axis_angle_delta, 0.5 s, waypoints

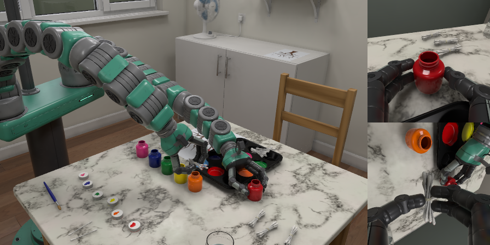R 893 -220 872, 42 37 -83, 30 80 52, 6, tips 0 -13 129, 12 10 131, -12 10 131. L 1034 -114 771, 73 -61 -32, -65 -76 -5, 40, tips 0 29 146, 12 -29 146, -12 -28 146. Camera 1228 -961 1389, -41 80 -43, 89 46 0

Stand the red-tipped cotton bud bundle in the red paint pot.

right position: 2.9 1.7 0.8; rotation: 0.71 0.10 -0.69 33.3; gripper: 0.0; thumb: 0.0 0.2 -0.1; index: 0.0 -0.2 -0.1; middle: 0.0 -0.2 -0.1
left position: 0.0 0.0 0.0; gripper: 2.5; thumb: 0.0 -0.7 -0.2; index: 0.0 0.7 -0.2; middle: 0.0 0.5 -0.1
